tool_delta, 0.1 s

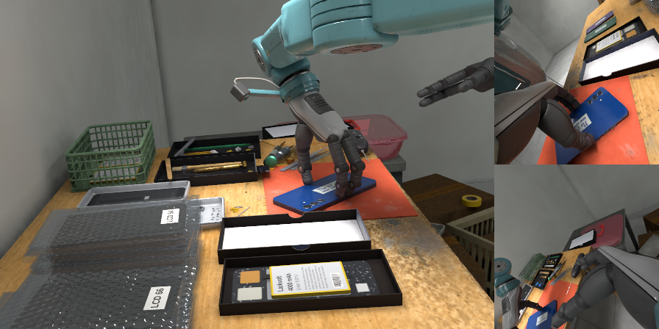R 316 209 915, -91 24 -33, -25 30 92, 96, tips 15 -12 123, 21 106 124, 4 106 125. L 95 307 790, 0 100 -1, -62 1 78, 59, tips 15 -9 125, 21 -82 126, 4 -85 125. Camera 330, -3 32 95, 100 8 0

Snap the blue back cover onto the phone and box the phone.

R500500500 L500501497500500500485t501484499i500513499m500505500
